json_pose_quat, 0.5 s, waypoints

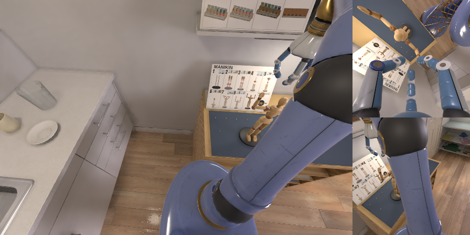R 449 -201 462, -4 -1 -100, -25 97 0, 30, tips 0 -23 146, 20 11 146, -20 11 146. Base. Camera 12 157 790, 57 5 -82, 9 -100 0
{"arm": {"position": [0.449, -0.201, 0.462], "rotation": [0.023, 0.124, -0.992, 0.005], "gripper": 0.030, "thumb": [0.000, -0.023, 0.146], "index": [0.020, 0.011, 0.146], "middle": [-0.020, 0.011, 0.146]}, "base": [0.000, 0.000, 0.000]}

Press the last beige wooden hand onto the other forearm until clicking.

{"arm": {"position": [0.453, -0.251, 0.472], "rotation": [0.004, -0.164, -0.986, 0.002], "gripper": 0.029}}
